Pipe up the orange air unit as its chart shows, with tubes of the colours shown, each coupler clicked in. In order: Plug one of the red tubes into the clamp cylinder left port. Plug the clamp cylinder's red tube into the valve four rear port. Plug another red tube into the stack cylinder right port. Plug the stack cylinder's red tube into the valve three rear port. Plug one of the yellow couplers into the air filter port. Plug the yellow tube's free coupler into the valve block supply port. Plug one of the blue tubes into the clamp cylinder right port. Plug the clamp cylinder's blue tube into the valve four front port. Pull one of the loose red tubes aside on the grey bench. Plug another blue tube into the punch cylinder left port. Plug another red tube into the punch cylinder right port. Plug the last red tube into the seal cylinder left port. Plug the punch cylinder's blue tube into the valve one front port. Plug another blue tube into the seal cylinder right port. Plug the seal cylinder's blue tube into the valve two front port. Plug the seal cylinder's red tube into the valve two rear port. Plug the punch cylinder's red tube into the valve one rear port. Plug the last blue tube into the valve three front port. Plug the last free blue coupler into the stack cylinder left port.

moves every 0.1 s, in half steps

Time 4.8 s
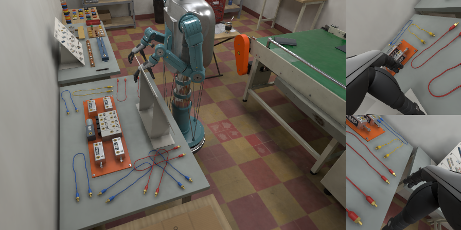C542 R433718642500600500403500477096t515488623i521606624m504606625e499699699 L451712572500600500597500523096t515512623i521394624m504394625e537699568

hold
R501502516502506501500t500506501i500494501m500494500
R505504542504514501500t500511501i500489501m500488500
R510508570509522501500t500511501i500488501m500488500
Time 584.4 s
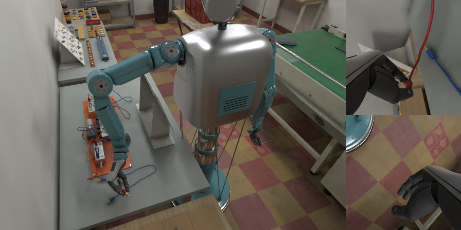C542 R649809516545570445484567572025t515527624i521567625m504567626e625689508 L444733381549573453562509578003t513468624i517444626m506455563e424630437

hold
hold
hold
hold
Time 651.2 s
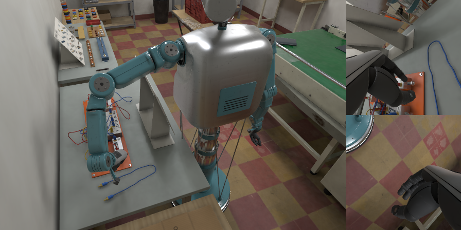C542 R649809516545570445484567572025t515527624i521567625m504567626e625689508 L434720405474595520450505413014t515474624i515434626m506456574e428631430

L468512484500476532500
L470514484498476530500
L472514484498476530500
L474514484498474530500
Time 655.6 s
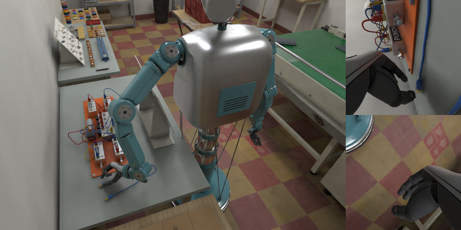C542 R649809516545570445484567572025t515527624i521567625m504567626e625689508 L416743401427558465550511414014t515474624i515434626m506456574e445652421

L490534490
L494526492
L500518498t500498501i500503500
L500512500t500496501i500506500
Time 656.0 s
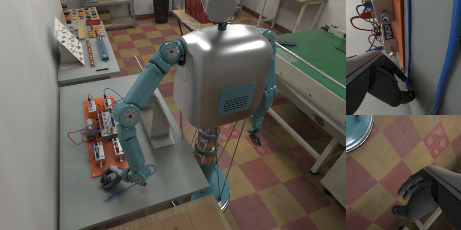C542 R649809516545570445484567572025t515527624i521567625m504567626e625689508 L415748400427558464551511415012t514473624i515435626m506456574e449656421

L500512500
Lt502494500i500506500
Lt504494500i501506500
Lt505493500i501506500
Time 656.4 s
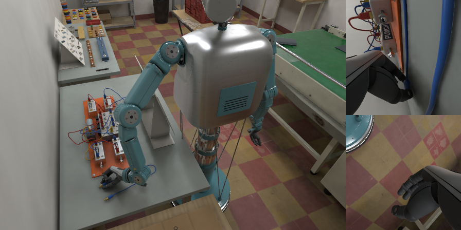C542 R649809516545570445484567572025t515527624i521567625m504567626e625689508 L415749400427558464551511415004t511468625i516441626m506456574e450657421

L498506500t504493500i501508500
Lt504496499i501506498
Lt505490497i502511496m500500498
L498500500t505484494i503516493m500500497
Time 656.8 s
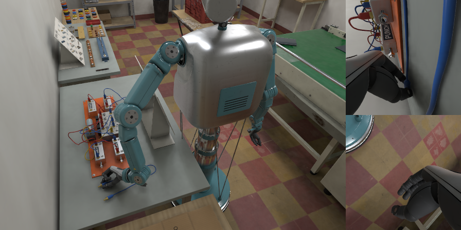C542 R649809516545570445484567572025t515527624i521567625m504567626e625689508 L415749400427558464551511415002t512466624i516442626m506456573e450657421

L500490500t505483494i503518493m500500497
L500474498m500500497
L500458498t503488497i502512496m500500497
L500448500t502493498i501508497m500500497e462460508
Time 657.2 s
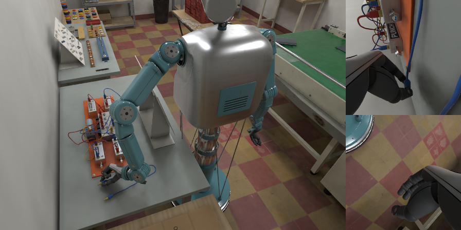C542 R649809516545570445484567572025t515527624i521567625m504567626e625689508 L415743399427558464551511415002t512467624i516443626m506456569e446653421

L500444500t503492498m500500497
L498452502m500500497
L500466500t503489497i502510497m500500497
L500482500t501490497i501509497m500500497
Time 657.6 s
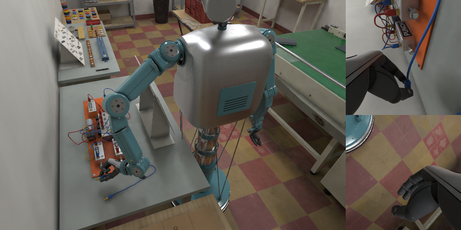C542 R649809516545570445484567572025t515527624i521567625m504567626e625689508 L415734400427558464551511415002t513467624i516443626m507456566e440646423

Lt501491498i501508498m500500497
Lm500499498
hold
hold
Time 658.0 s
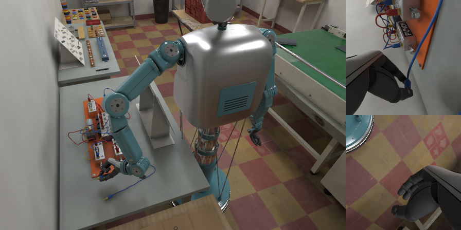C542 R649809516545570445484567572025t515527624i521567625m504567626e625689508 L415733400427558464551511415003t513467625i516443626m507455563e440645423

hold
hold
hold
hold
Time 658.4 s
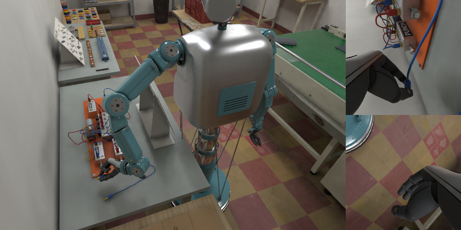C542 R649809516545570445484567572025t515527624i521567625m504567626e625689508 L415733400427558464551511415003t513467625i516443626m507455563e440645423

hold
hold
hold
hold
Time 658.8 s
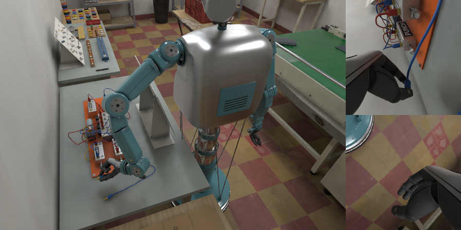C542 R649809516545570445484567572025t515527624i521567625m504567626e625689508 L415733400427558464551511415003t513467625i516443626m507455563e440645423

hold
hold
hold
hold
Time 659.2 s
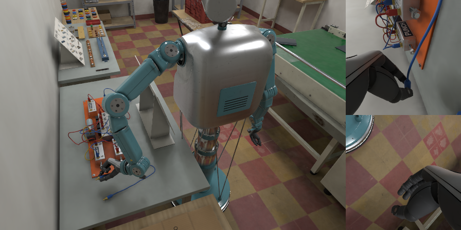C542 R649809516545570445484567572025t515527624i521567625m504567626e625689508 L415733400427558464551511415003t513467625i516443626m507455563e440645423

hold
Lt501492498i502509497
hold
hold
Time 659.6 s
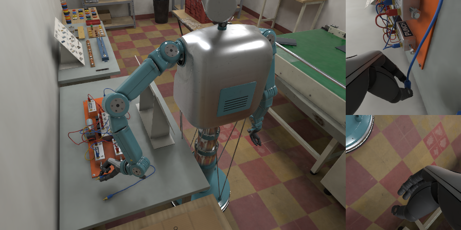C542 R649809516545570445484567572025t515527624i521567625m504567626e625689508 L415733400427558464551511415003t512467625i517443626m507455563e440645423

hold
hold
hold
hold
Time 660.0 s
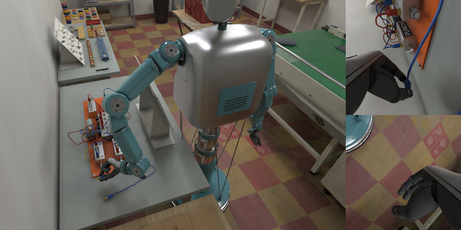C542 R649809516545570445484567572025t515527624i521567625m504567626e625689508 L415733400427558464551511415003t512467625i517444626m507455563e440645423

hold
hold
hold
hold
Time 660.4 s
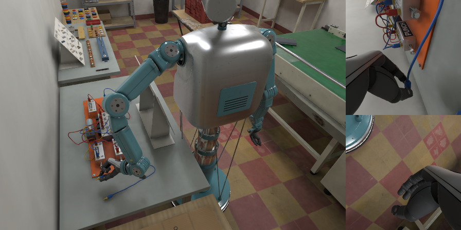C542 R649809516545570445484567572025t515527624i521567625m504567626e625689508 L415733400427558464551511415003t512467625i517444626m507455563e440645423

hold
hold
hold
hold
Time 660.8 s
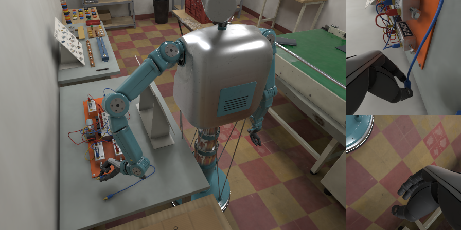C542 R649809516545570445484567572025t515527624i521567625m504567626e625689508 L415733400427558464551511415003t512467625i517444626m507455563e440645423

hold
hold
hold
hold
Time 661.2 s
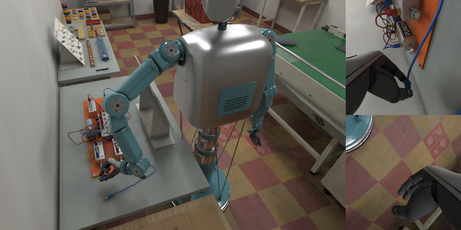C542 R649809516545570445484567572025t515527624i521567625m504567626e625689508 L415733400427558464551511415003t512467625i517444626m507455563e440645423

hold
hold
hold
hold
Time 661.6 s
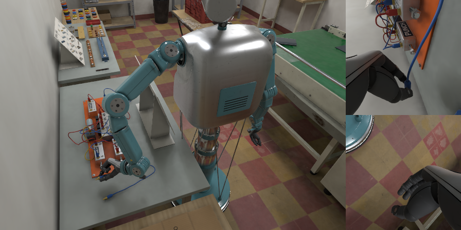C542 R649809516545570445484567572025t515527624i521567625m504567626e625689508 L415733400427558464551511415003t512467625i517444626m507455563e440645423

hold
hold
hold
hold
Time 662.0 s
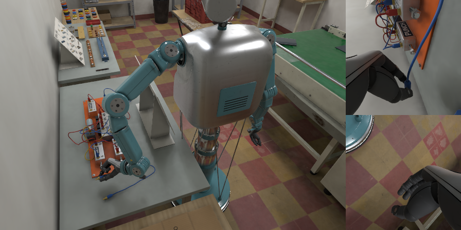C542 R649809516545570445484567572025t515527624i521567625m504567626e625689508 L415733400427558464551511415003t512467625i517444626m507455563e440645423

hold
hold
hold
hold
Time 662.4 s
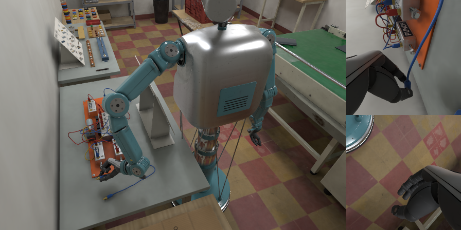C542 R649809516545570445484567572025t515527624i521567625m504567626e625689508 L415733400427558464551511415003t512467625i517444626m507455563e440645423

hold
hold
hold
hold
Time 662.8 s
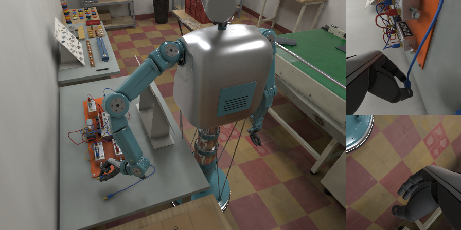C542 R649809516545570445484567572025t515527624i521567625m504567626e625689508 L415733400427558464551511415003t512467625i517444626m507455563e440645423

hold
hold
hold
hold
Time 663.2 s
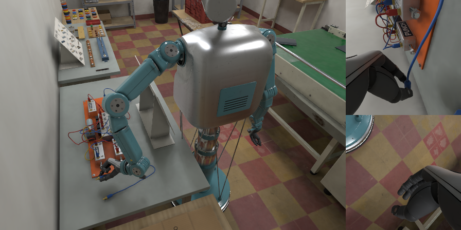C542 R649809516545570445484567572025t515527624i521567625m504567626e625689508 L415733400427558464551511415003t512467625i517444626m507455563e440645423

hold
hold
Lt502491497i500507497
hold
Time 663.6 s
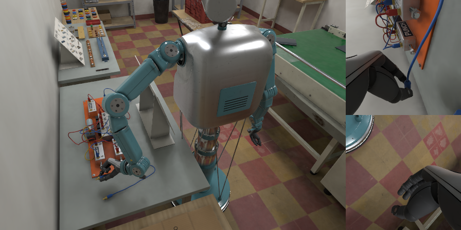C542 R649809516545570445484567572025t515527624i521567625m504567626e625689508 L415733400427558464551511415003t512467624i516443626m507455563e440645423

hold
hold
hold
hold
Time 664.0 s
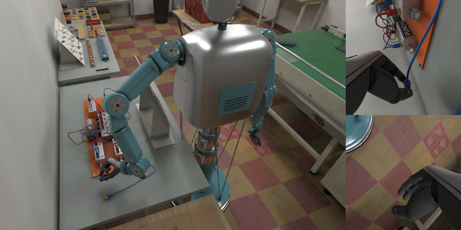C542 R649809516545570445484567572025t515527624i521567625m504567626e625689508 L415733400427558464551511415003t512467624i516443626m507455563e440645423

hold
hold
hold
hold
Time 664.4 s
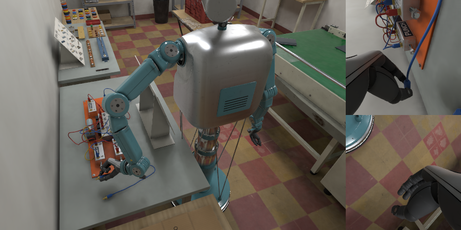C542 R649809516545570445484567572025t515527624i521567625m504567626e625689508 L415733400427558464551511415003t512467624i516443626m507455563e440645423

hold
hold
hold
hold
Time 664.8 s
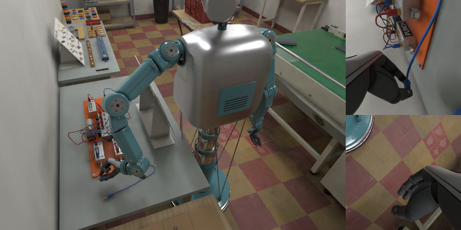C542 R649809516545570445484567572025t515527624i521567625m504567626e625689508 L415733400427558464551511415003t512467624i516443626m507455563e440645423

hold
hold
hold
hold
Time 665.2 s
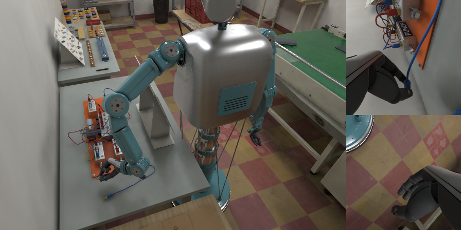C542 R649809516545570445484567572025t515527624i521567625m504567626e625689508 L415733400427558464551511415003t512467624i516443626m507455563e440645423

hold
hold
hold
hold
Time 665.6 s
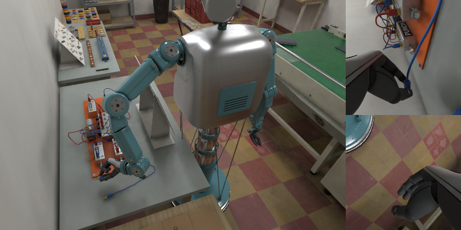C542 R649809516545570445484567572025t515527624i521567625m504567626e625689508 L415733400427558464551511415003t512467624i516443626m507455563e440645423

Lt501492498i502509498
hold
hold
hold
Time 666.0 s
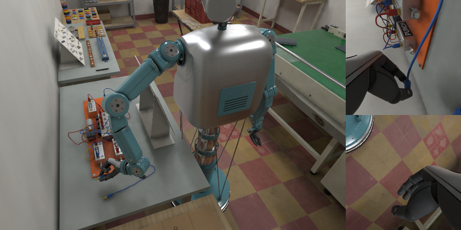C542 R649809516545570445484567572025t515527624i521567625m504567626e625689508 L415733400427558464551511415002t512467624i517443626m507455563e440645423

hold
hold
hold
hold
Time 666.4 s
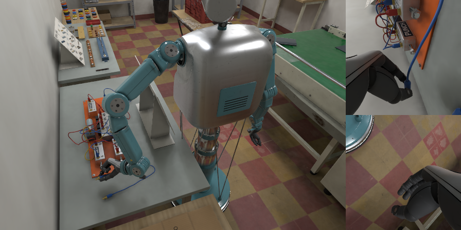C542 R649809516545570445484567572025t515527624i521567625m504567626e625689508 L415733400427558464551511415002t511467624i517443626m507455563e440645423

hold
hold
hold
L498500502 B500500501
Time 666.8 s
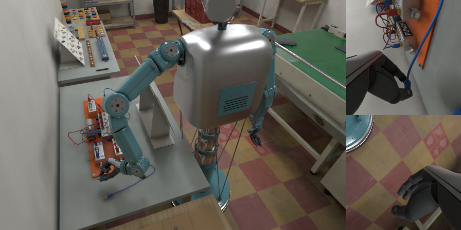C542 R649809516545570445484567572025t515527624i521567625m504567626e625689508 L415733400427558464551511415002t511467624i517443626m507455563e440645423

L496500504 B500500502
L496500506500502500500 B500500503
L496500508 B500500504
L494500510500502500500 B500500505
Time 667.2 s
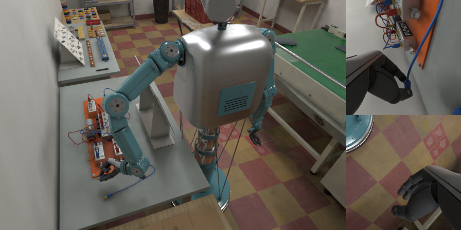C542 R648809517546570445483567572025t515527624i521567625m504567626e625689509 L415733400427558464551511415002t511467624i517443626m507455563e440645422

L492500512500502500500 B500500506
L492500512500504500500 B500500507
L492500514 B500500507
L490500516500504500500 B500500508
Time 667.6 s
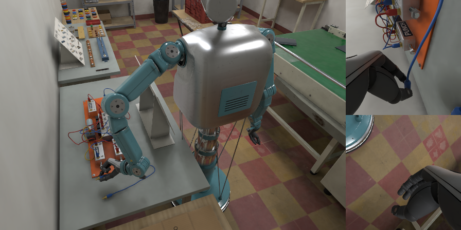C542 R648809519547570446482567572025t515527624i521567625m504567626e624689510 L415733400427558464551511415002t511467624i517443626m507455563e440644421

L488500520500504500500 B500500509
L487500520500504500500 B500500510
L487500522500504500500t503492498i500508497 B500500511
L487500523500506500500 B500500512
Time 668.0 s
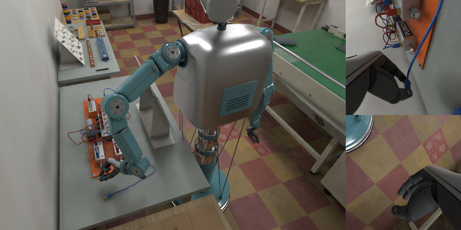C542 R647809522548570448480567571025t515527624i521567625m504567626e624689512 L415733400427558464551511415003t512467624i516443626m507455563e440643419

L485500525500506500500 B500500513
L484500525500506500500 B500500514
L484500527500506500500 B500500515
L481500531500506500500 B500500515
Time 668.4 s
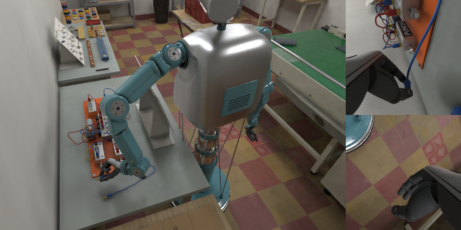C542 R645809527551570450476567570025t515527624i521567625m504567626e622689515 L415733399427558464551511415003t512467624i516443626m507455563e440642416

L481500532500506500500 B500500515
L480500532500508500500 B500500516
L480500534500508500500 B500500518
L477500535500508500500 B500500518
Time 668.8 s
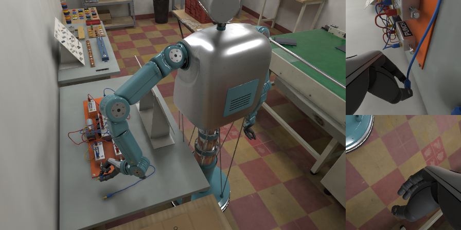C542 R642809531553570452473567569025t515527624i521567625m504567626e621689519 L415733400427558464551511415003t512467624i516443626m507455563e441641412

L479500535500508498500 B500500519
L478500537502508498500 B500500519
L477500539502508500500 B500500520
L476500540500508500500 B500500520
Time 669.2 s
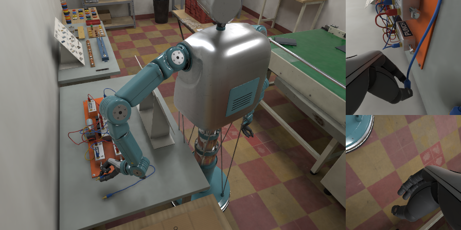C542 R639809537556570456469567567025t515527624i521567625m504567626e618689523 L415734399428559464552511415003t512467624i516443626m507455563e443639408

L475500540500510500500 B500500521
L474500541500510500500 B500500521
L475500543500510500500 B500500522
L474500545500510500500 B500500523
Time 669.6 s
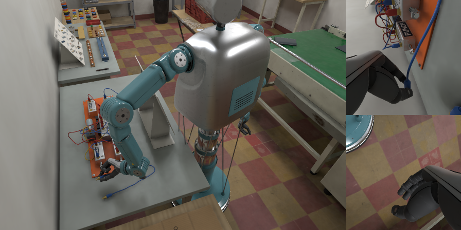C542 R636809543559570459464567565025t515527624i521567625m504567626e616689528 L415734400427558464551511415003t512467624i516443626m507455563e446638403

L473500544500510500500 B500500523
L472500544500510500500 B500500523
L473498546500510500500 B500500523
L472500545500510500500 B500500524
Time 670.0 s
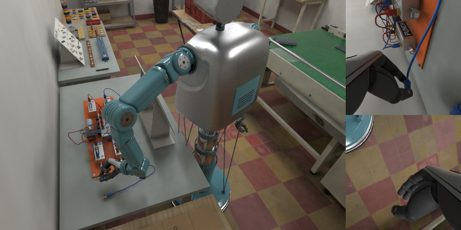C542 R631809549562570464460567562025t515527624i521567625m504567626e612689532 L415733399427558464551511415003t512467624i516443626m507455563e449636397

L470500547500510500500t501492498 B500500524
L471500547500510500500 B500500524
L472500549500510500500 B500500524
L473500549501510498500 B500500525
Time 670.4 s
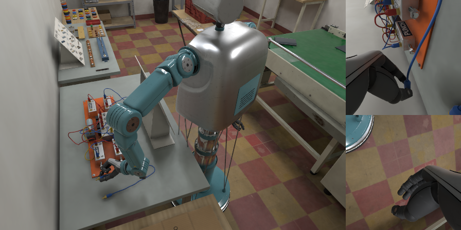C542 R626809555564570468455567559025t515527624i521567625m504567626e609689537 L415734399427558463552511415003t512467624i516443626m507455563e454636391

L470500548503510499500 B500500525
L471500548502512501500 B500500525
L472500548500512500500 B500500525
L471500548500510500500 B500500525
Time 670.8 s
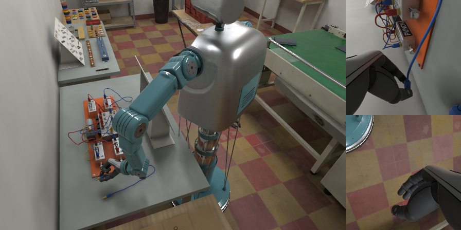C542 R621809560566570474451567555025t515527624i521567625m504567626e605689541 L415734399428559464551511415003t512467624i516443626m507455563e460636385

L470498547500510500500 B500500525
L472500549500510500500 B500500525
L471500548500512500500 B500500525
L471500548500512500500 B500500524
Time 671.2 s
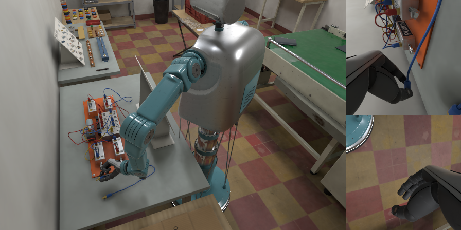C542 R615809566568570479447567551025t515527624i521567625m504567626e600689545 L415734399427558464551511415003t512467624i516443626m507455563e467637380

L471500548500510500500 B500500524
L472500549501510498500 B500500524
L472500547501510498500 B500500524
L473500544500510500500 B500500524
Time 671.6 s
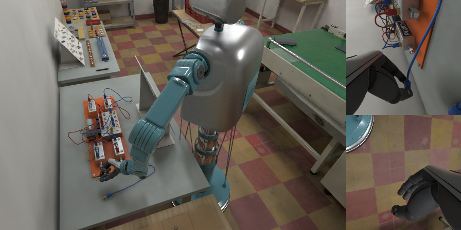C542 R608809570570570484443567547025t515527624i521567625m504567626e595689549 L415734399428559463552511415003t512467624i516443626m507455563e474638375

L473498545502510501500 B500500524
L473498545502510501500 B500500523
L475500544500510500500 B500500523
L474500543500510500500 B500500522
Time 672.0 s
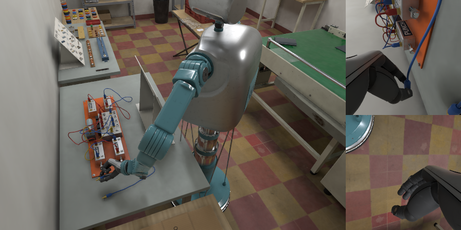C542 R602809574571570489440567543025t515527624i521567625m504567626e591689552 L416734399428558463552511415003t512467624i516443626m507455563e482641371

L473500543500510500500 B500500522
L474500541500510500500 B500500521
L476500540500508500500 B500500521
L477500539500508500500 B500500521
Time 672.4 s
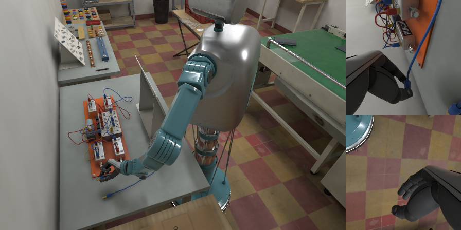C542 R596809577571570493437567539025t515527624i521567625m504567626e586689554 L416734399428558463552511415003t512467624i516443626m507455563e488645369

L477500540500508500500 B500500520
L475498538500508500500 B500500519
L479500536501508499500 B500500518
L479500533500508500500 B500500518
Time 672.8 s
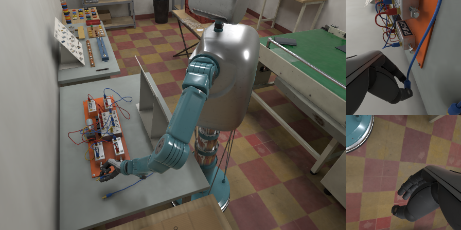C542 R591809580571570498435567535025t515527624i521567625m504567626e582689556 L416734399428559463552511415003t512467624i516443626m507455563e494648367

L480500534500508500500e485508510 B500500518
L481500533500508500500e484510512 B500500517
L482500531500508500500e491512511 B500500516
L483500530500506500500 B500500515
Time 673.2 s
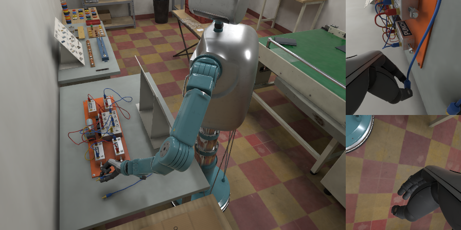C542 R586809582571570501433567532025t515527624i521567625m504567626e578689558 L416734399427558463551511415003t512467624i516443626m507455563e498650366

L483498527500506500500 B500500514
L484500525500506500500 B500500513
L484500525500506500500 B500500513
L485500524 B500500512
